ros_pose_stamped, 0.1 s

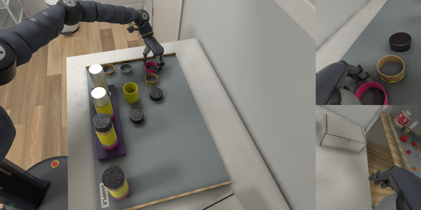R 465 -197 253, 0 0 -100, 100 0 0, 96, tips 15 -12 123, 21 106 124, 4 106 125, -13 107 122, -28 104 102. L 426 623 30, -12 -32 -94, -94 34 0, 53, tips 16 -14 124, 24 -82 126, 6 -83 125, -10 -40 63, -21 -39 57. Base. Camera 604 -95 772, -11 56 -83, 98 22 2
right_pose: {position: {x: 0.4646, y: -0.1971, z: 0.2533}, orientation: {x: -0.708, y: -0.707, z: 0.000, w: 0.000}}
right_gripper: {position: 0.0960}
right_thumb: {thumb_x: 0.0149, thumb_y: -0.0120, thumb_z: 0.1231}
right_index: {index_x: 0.0211, index_y: 0.1056, index_z: 0.1242}
right_middle: {middle_x: 0.0039, middle_y: 0.1063, middle_z: 0.1253}
right_ring: {ring_x: -0.0125, ring_y: 0.1067, ring_z: 0.1216}
right_little: {little_x: -0.0282, little_y: 0.1043, little_z: 0.1022}
left_pose: {position: {x: 0.4258, y: 0.6226, z: 0.0302}, orientation: {x: 0.565, y: -0.807, z: 0.101, w: 0.143}}
left_gripper: {position: 0.0534}
left_thumb: {thumb_x: 0.0155, thumb_y: -0.0140, thumb_z: 0.1245}
left_index: {index_x: 0.0237, index_y: -0.0821, index_z: 0.1255}
left_middle: {middle_x: 0.0063, middle_y: -0.0826, middle_z: 0.1251}
left_ring: {ring_x: -0.0098, ring_y: -0.0403, ring_z: 0.0626}
left_little: {little_x: -0.0210, little_y: -0.0394, little_z: 0.0568}
base: {forward: 0.0000, left: 0.0000, turn_left: 0.000}

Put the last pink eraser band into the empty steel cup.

right_pose: {position: {x: 0.4648, y: -0.1972, z: 0.2532}, orientation: {x: -0.708, y: -0.707, z: 0.000, w: 0.000}}
left_pose: {position: {x: 0.4248, y: 0.6210, z: 0.0400}, orientation: {x: 0.565, y: -0.806, z: 0.101, w: 0.143}}
left_gripper: {position: 0.0384}
left_thumb: {thumb_x: 0.0163, thumb_y: -0.0268, thumb_z: 0.1234}
left_index: {index_x: 0.0229, index_y: -0.0742, index_z: 0.1255}
left_middle: {middle_x: 0.0063, middle_y: -0.0755, middle_z: 0.1242}
left_ring: {ring_x: -0.0099, ring_y: -0.0403, ring_z: 0.0604}
left_little: {little_x: -0.0200, little_y: -0.0394, little_z: 0.0549}
base: {forward: -0.0001, left: 0.0000, turn_left: 0.000}
